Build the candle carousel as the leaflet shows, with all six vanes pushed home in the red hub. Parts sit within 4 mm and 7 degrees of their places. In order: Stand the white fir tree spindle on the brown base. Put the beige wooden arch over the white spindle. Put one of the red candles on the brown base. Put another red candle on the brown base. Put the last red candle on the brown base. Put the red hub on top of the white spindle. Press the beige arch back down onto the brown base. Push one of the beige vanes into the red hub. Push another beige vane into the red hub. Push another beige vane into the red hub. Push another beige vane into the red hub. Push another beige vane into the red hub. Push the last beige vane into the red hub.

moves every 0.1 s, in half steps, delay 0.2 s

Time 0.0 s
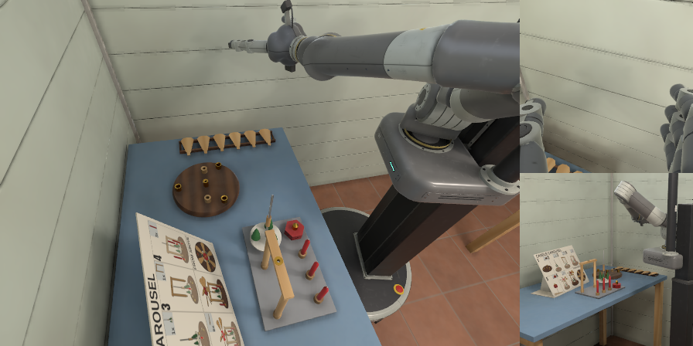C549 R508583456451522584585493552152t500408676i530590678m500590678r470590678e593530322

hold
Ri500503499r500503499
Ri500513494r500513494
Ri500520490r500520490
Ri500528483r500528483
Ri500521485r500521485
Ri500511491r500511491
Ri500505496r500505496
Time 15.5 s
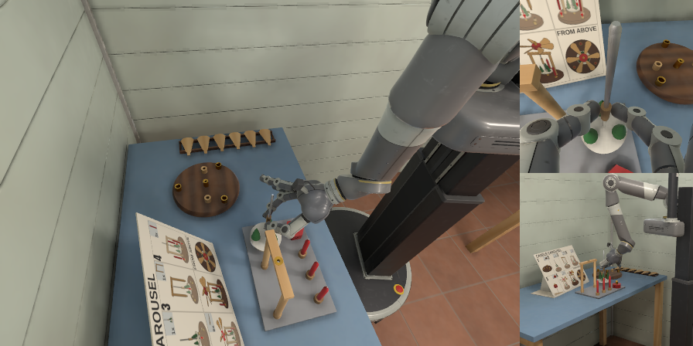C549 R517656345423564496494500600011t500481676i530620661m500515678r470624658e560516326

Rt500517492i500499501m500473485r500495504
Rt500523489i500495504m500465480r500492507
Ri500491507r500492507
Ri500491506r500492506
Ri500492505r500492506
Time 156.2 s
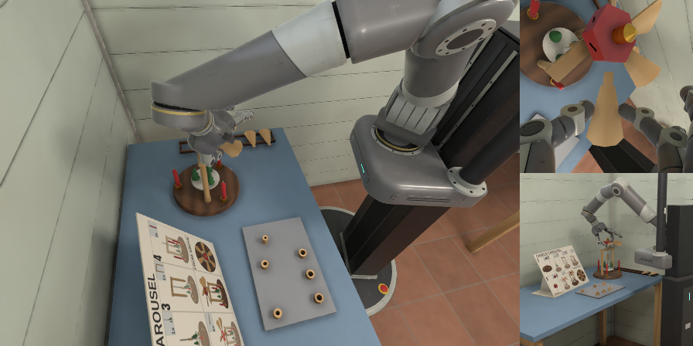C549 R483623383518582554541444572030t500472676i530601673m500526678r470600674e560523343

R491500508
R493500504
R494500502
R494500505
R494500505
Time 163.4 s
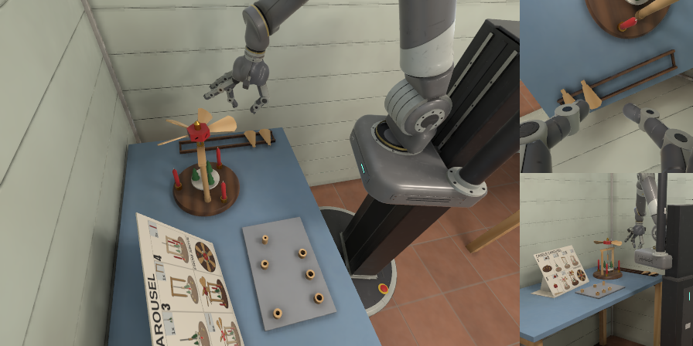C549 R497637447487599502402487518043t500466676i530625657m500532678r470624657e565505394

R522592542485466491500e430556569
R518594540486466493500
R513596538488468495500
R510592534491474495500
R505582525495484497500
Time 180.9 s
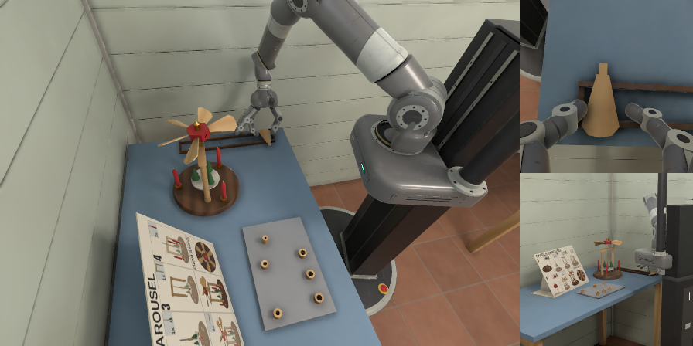C549 R517685470507590458403496477050t500462676i530625656m500536678r470625657e535546440

R486508496
R492512499
R497510500
hold
hold
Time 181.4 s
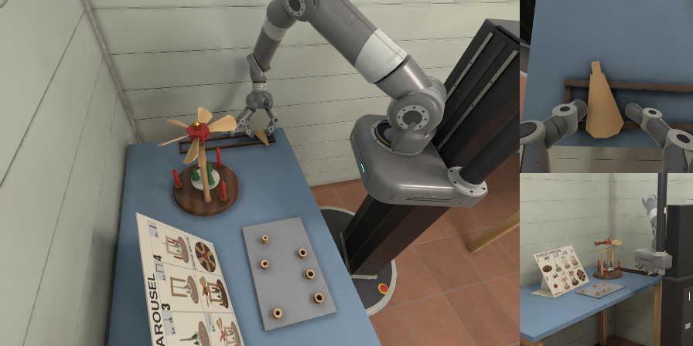C549 R512686469507590458403497477050t500462676i530625656m500536678r470625657e533548440

Rt500505500m500494500
hold
Rt500505500m500494500
Rt500505500m500494500
Rt500505500m500494500
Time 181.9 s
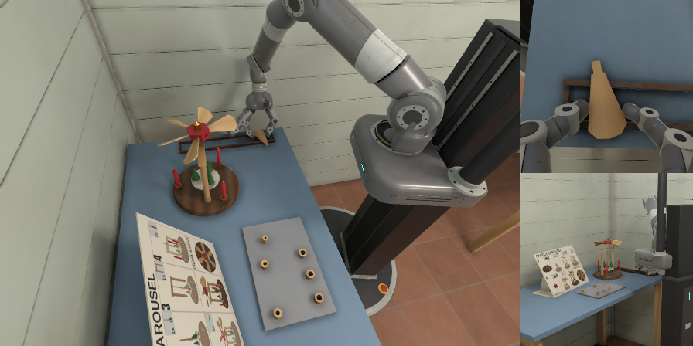C549 R512687469507590458403496477042t500466676i530625656m500531678r470625657e533548440

Rt500501500m500498500
Rt500503499i500498502m500495498r500498502
Rt500505498i500493506m500492497r500494505
Ri500493506r500493506
Rt500506499i500492506m500492498r500493506
Rt500506499i500492506r500492506
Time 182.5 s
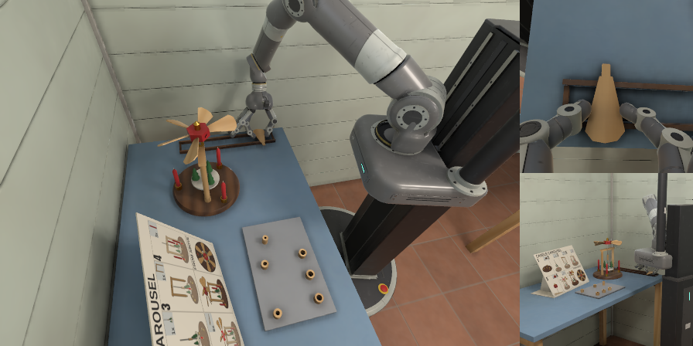C549 R512687469507590458403496477036t500468676i530621660m500527678r470621660e533548440

Ri500492506r500492506
Ri500492505
R500490500i500492505r500494504
R500476500i500492505
R502456496502502499500i500492504
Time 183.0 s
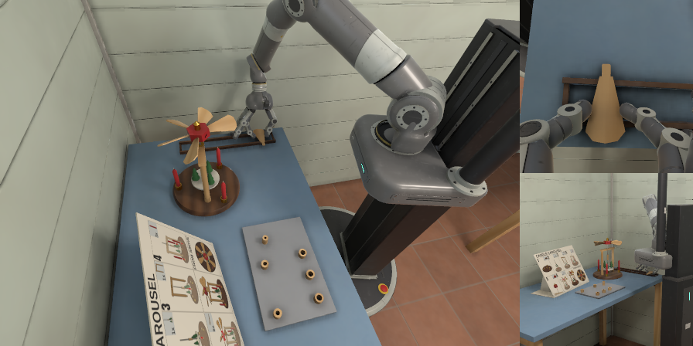C549 R512686469507590458403496477035t500469676i530609669m500527678r470611668e533548440

R504436492503506497500r500497502
R506418485506514498500
R508408478512524495500e529422435
R510406471515530496500e534418422
R510412465515534496500e543422423
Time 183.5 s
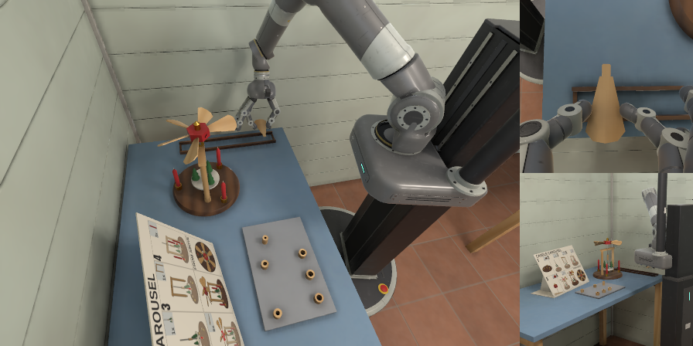C549 R513670467504592461401498485035t500469676i530600673m500527678r470606671e537537434

R513420466513534497500e550428425
R515424464513534497500
R514426460512536495500
R514430457512536498500
R514434457512534498500
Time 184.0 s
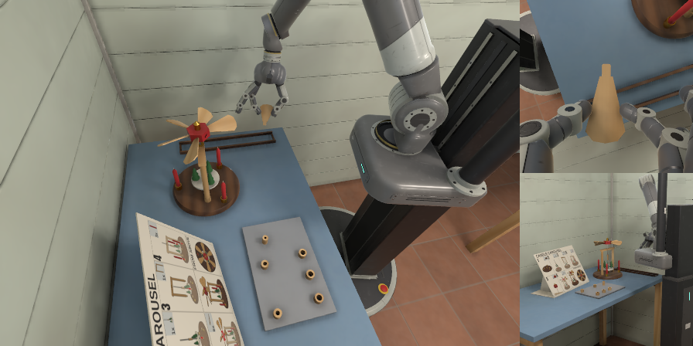C549 R516647458496597475402501518035t500469676i530600673m500527678r470606671e550515412

R517436455512534498500
R514442454510534500500
R511450454510532500500
R511456457510530500500
R510462458508526501500
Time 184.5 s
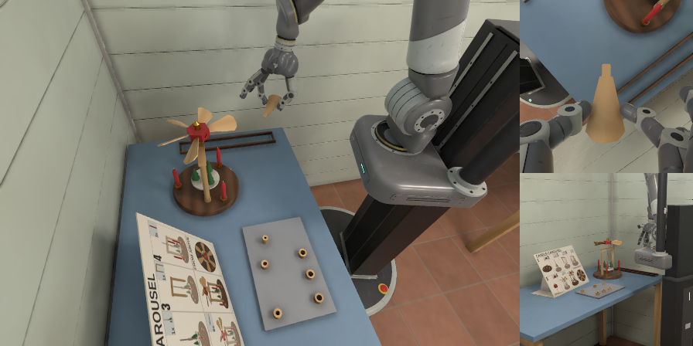C549 R520630446489599488413497550035t500469676i530600673m500527678r470606671e576500397

R510466458507526502500
R507470455508526501500
R505470449508528501500e579500517
R504470445510532502500e567502502
R504472442511534504500e557504494
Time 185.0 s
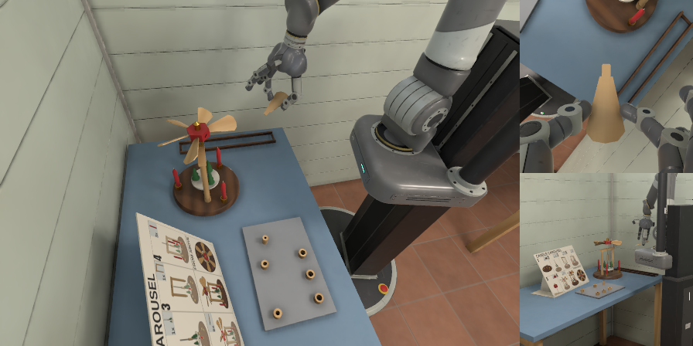C549 R523620434486599500429490569035t500469676i530600673m500527678r470606671e605496401

R503476435512534505500
R498482432512536505500
R495486431512536505500
R492492431512536505500
R488496432512534508500
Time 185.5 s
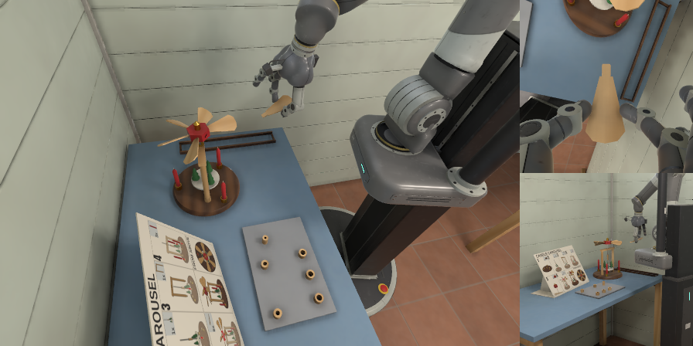C549 R523613417483597517456478587035t500469676i530600673m500527678r470606671e620497400

R484502433512534508500
R481506436514534507500
R476508437515534509500
R473510439515534509500
R470512442515532509500
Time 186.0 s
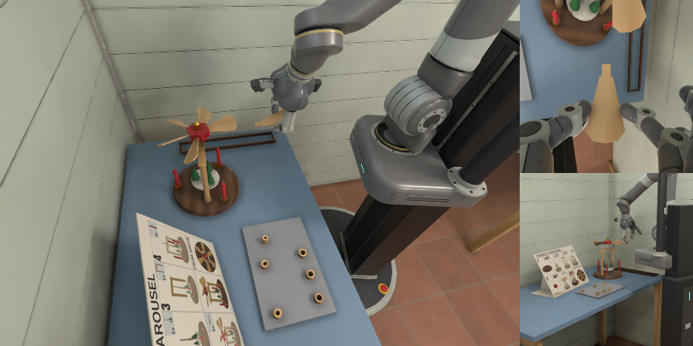C549 R519613400485593535488463592035t500469676i530600673m500527678r470606671e612496395

R467514444516532510500
R464516447517532512500
R460518452519530510500
R453520456520528512500e402530441
R444522461520528512500e405538436
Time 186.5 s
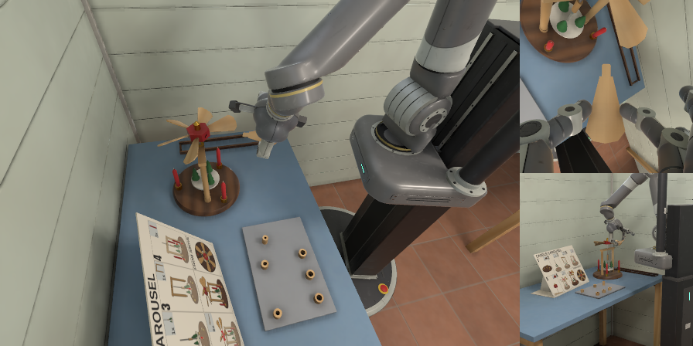C549 R510616384491584553520449584035t500469676i530600673m500527678r470606672e589498386

R431522474519524510500
R420520491516518507500
R430514509508510504500
R447508521503502503500
R470502520
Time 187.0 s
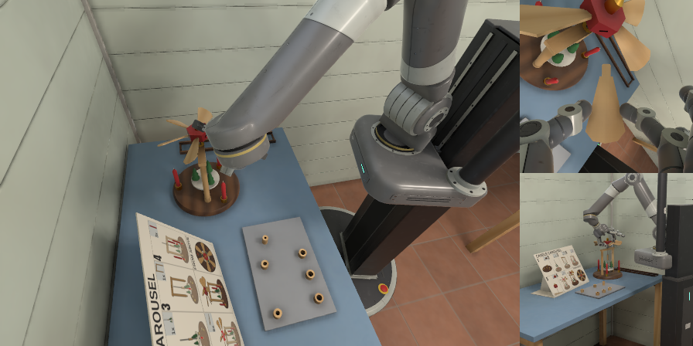C549 R492622378498573568542439567035t500469676i530600673m500527678r470606672e562509371

R486500511
hold
R498498501
hold
hold
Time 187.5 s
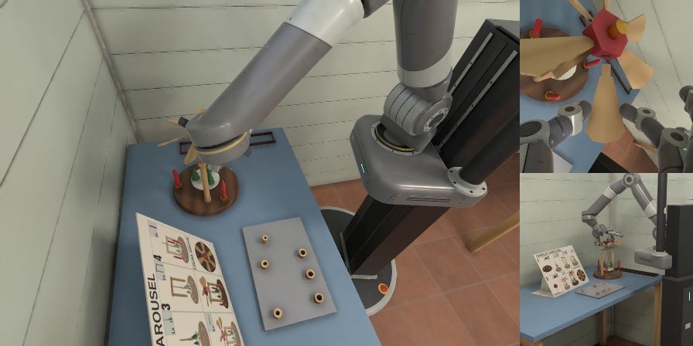C549 R486622381498573568543439567035t500469676i530600673m500527678r470606672e557512370

R494500502
R491500505
R492502506
R494502505
R494500505
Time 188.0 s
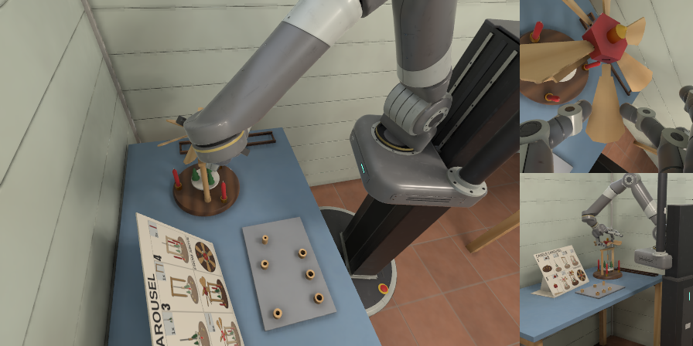C549 R485622382497573568543439567035t500469676i530600673m500527678r470606672e557512370

R494500505
R495500504
R495500504
R495500504
R495500504
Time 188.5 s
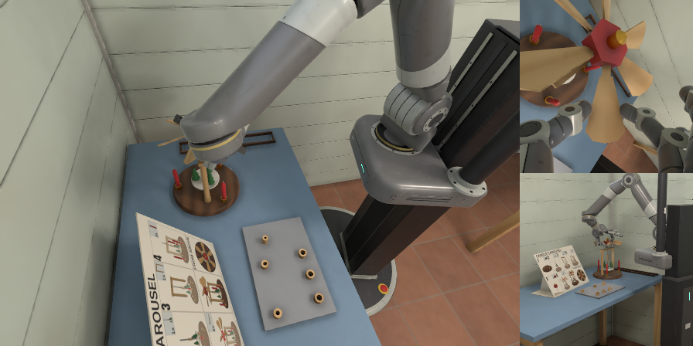C549 R483622383497573568543439567035t500469676i530600673m500527678r470606672e556512370

hold
hold
hold
R495500504
R491500508
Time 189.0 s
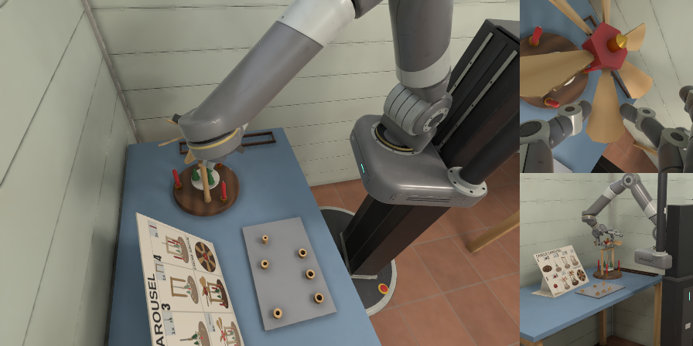C549 R482623384497573568543439567035t500469676i530600673m500527678r470606672e556513370

R489500509500498500500
R492500509498496501500
R499502508500490503500
R505502509501484504500
R512502511502478506500
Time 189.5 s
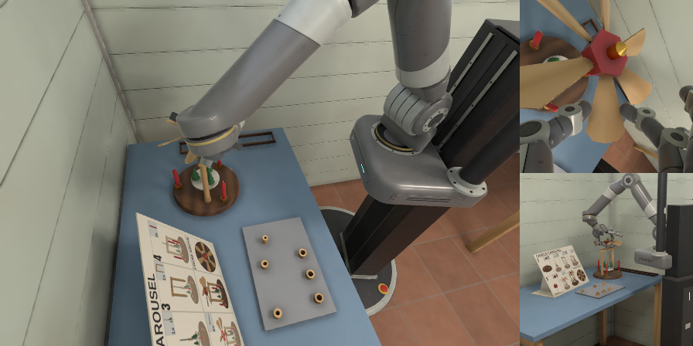C549 R480623386495573568541440568035t500469676i530600673m500527678r470606672e555513371

R513504515502474506500
R511502514501476504500
R509502511501480504500
R505502506501488502500
R503502503501496502500
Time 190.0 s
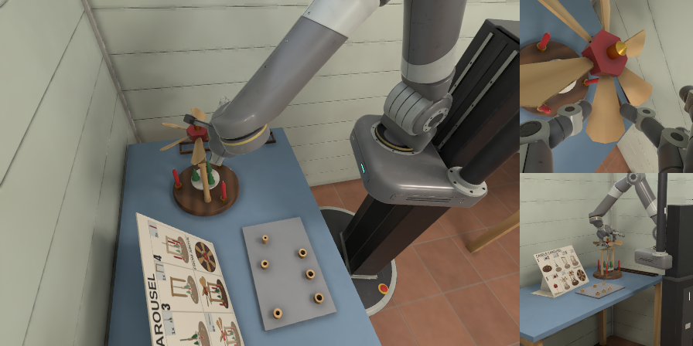C549 R483623389478572566529440575035t500469676i530600673m500527678r470606672e563508374

R500502500501500504500
R500504500502502509500
R502506499502502509500
R502506499504502507500
R500504500
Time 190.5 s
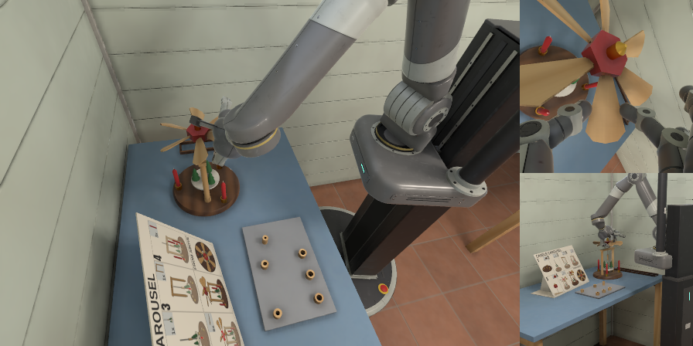C549 R483624389473569567530440574035t500469676i530600673m500527678r470606672e565507374

R500502500500500503500
hold
hold
hold
Rt500504499m500494499
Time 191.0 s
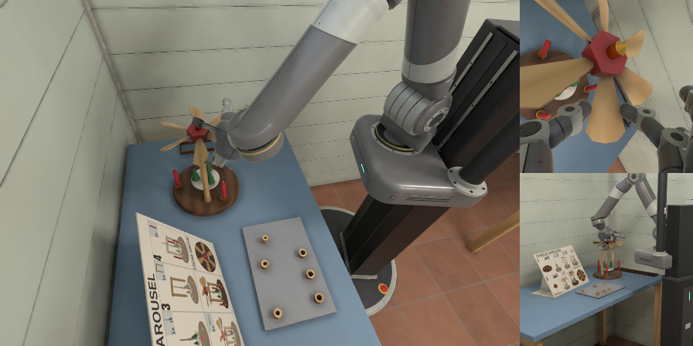C549 R483625389471568567532441574035t500469676i530600673m500527678r470606672e565507373

Rt500501500m500498500
Rt500499500m500501500
Rt500498500m500502500
Rt500496500m500503500
Rt500495500m500504500
Ri500512493m500504500r500509494
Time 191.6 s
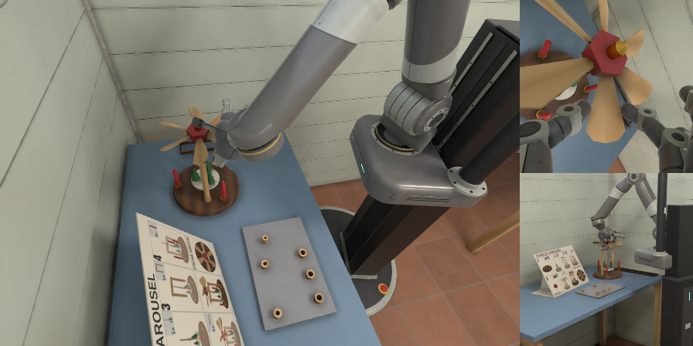C549 R483625389471568567532441574039t500467676i530600673m500530679r470606672e565507373

Rt500498500i500518489r500512492
Ri500518488r500511492
Ri500513491r500508494
R502498499t500497500i500508494m500503500
R507486486t500489500i500505496m500512500r500505496
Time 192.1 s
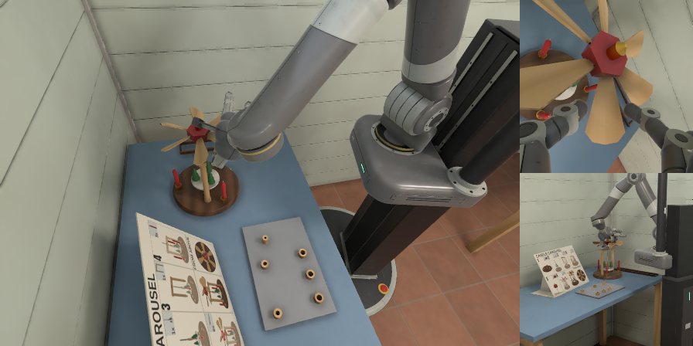C549 R483625389471568567532441574047t500463676i530617663m500534679r470616664e565507373

R514472473t500482500m500518500r500505495
R519462466496500501500m500515499r500504496
R520456468490500503500m500509499r500504496
R525448474481500508500r500503497
R530442480473500512500
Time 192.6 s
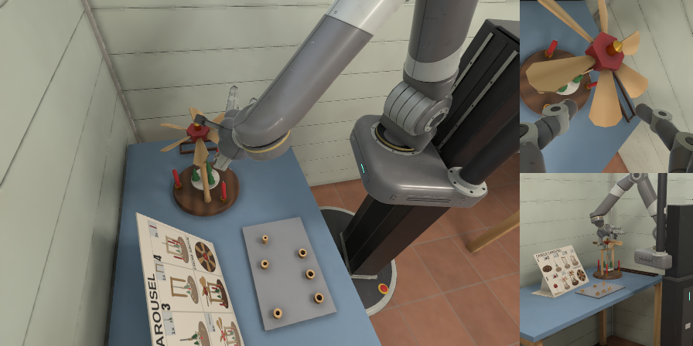C549 R486619383470569566532443575079t500448676i530624657m500551678r470620661e569505374

R532434489469502513500
R529430494467502514500r500503497
R526428500467500514500r500503497
R525428505467500514500r500503497
R519436508472500510500r500507494
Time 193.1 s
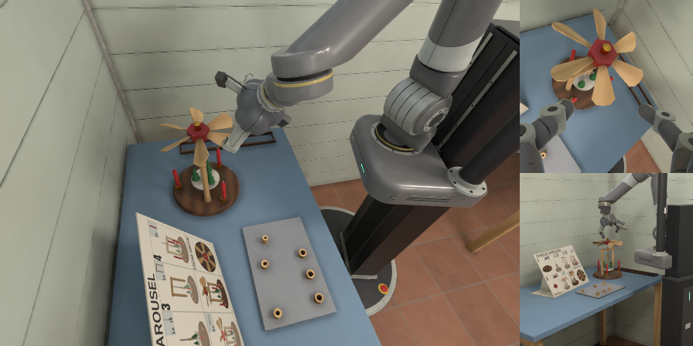C549 R494602378461580546538469587084t500445676i530624657m500553678r470618663e593497386

R515450509479500507500
R508468504r500508493
R504484502r500503497
R500494500
hold
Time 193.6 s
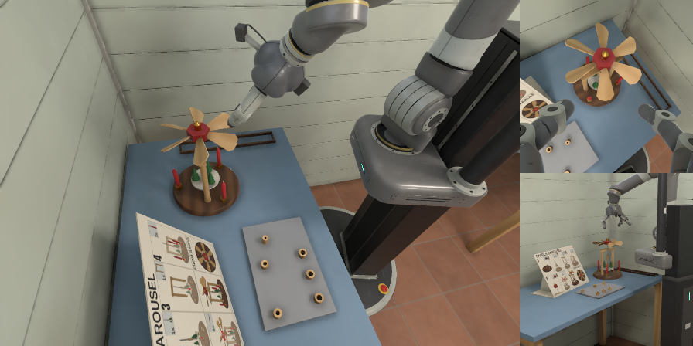C549 R498588380454584530540488591084t500445676i530624657m500553678r470625657e614496396

hold
hold
hold
hold
hold
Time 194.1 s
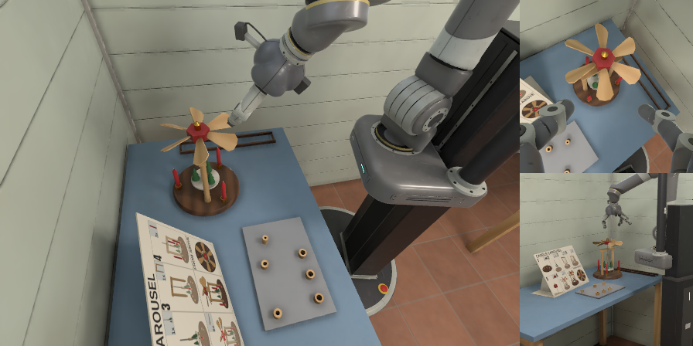C549 R498588380455584531540488591084t500445676i530624657m500553678r470625657e614496396

hold
hold
hold
hold
hold
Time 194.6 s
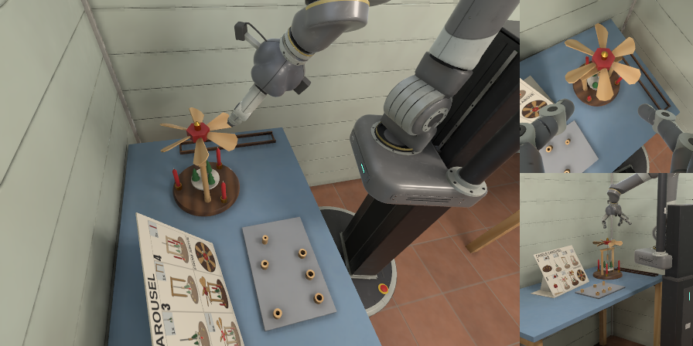C549 R498588380455584531540488591084t500445676i530624657m500553678r470625657e614496396

done
